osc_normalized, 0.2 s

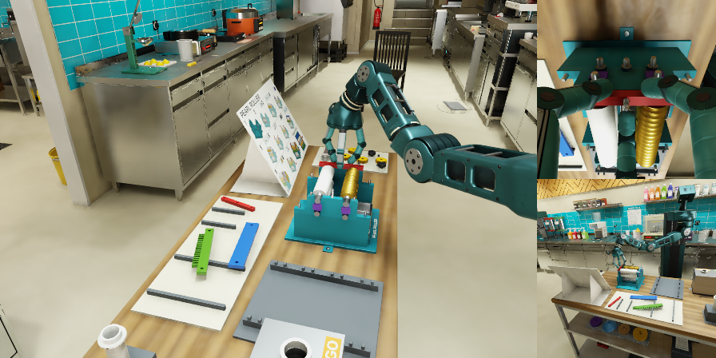R 219 -601 155, 5 9 -99, -56 83 5, 33, tips 0 -24 152, 22 13 152, -21 12 153. Base. Camera 555 308 603, -13 -88 -47, -99 16 -3

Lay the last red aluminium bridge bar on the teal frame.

[0.071, 0.011, 0.174, -0.010, 0.016, 0.055, 0.56, 0.000, 0.000, 0.000, 0.000, 0.000, 0.000, 0.000, 0.000, 0.000, 0.000, 0.000, 0.000]
